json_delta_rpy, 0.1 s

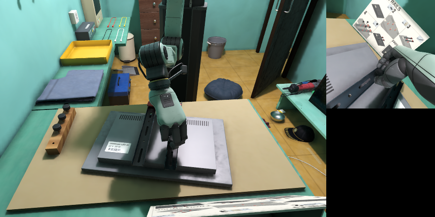R 668 76 107, 0 -1 -100, 86 52 0, 30, tips 19 31 149, 31 80 150, 8 80 149, -13 48 80. Base. Camera 1128 142 595, -76 -16 -62, -20 98 -1

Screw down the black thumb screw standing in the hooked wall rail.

{"arm": {"position": {"x": 0.3, "y": 0.5, "z": 0.0}, "rotation": {"roll": -0.3, "pitch": 0.1, "yaw": 8.3}, "grip": 0.19, "thumb": {"thumb_x": 0.0, "thumb_y": 3.0, "thumb_z": 0.0}, "index": {"index_x": 0.0, "index_y": -2.0, "index_z": 0.0}, "middle": {"middle_x": 0.0, "middle_y": -2.0, "middle_z": 0.0}}}
